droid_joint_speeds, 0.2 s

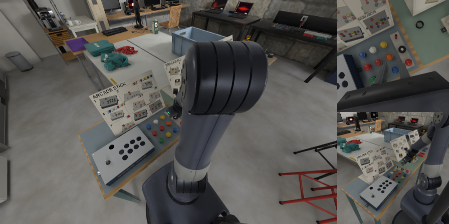R joints 31 12 122 22 26 130, 382 -149 151, 41 -5 -91, 0 -100 6, 29. Torso joints 510. Camera 6 114 711, 55 -33 -77, -51 -86 0

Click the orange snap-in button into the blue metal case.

[-0.36, 0.61, -0.30, -0.28, 0.02, 0.56, 0.74, 0.000]
